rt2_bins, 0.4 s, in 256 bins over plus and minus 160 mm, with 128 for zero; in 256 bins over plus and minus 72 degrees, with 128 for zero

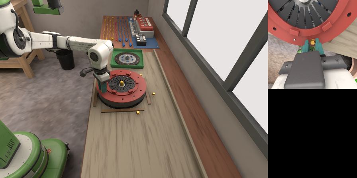R 595 171 115, 0 0 -100, 59 -81 0, 23. Base. Camera 734 -451 696, 4 73 -68, 100 0 6

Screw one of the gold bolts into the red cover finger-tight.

0 127 128 128 127 128 210 193 128 128 128
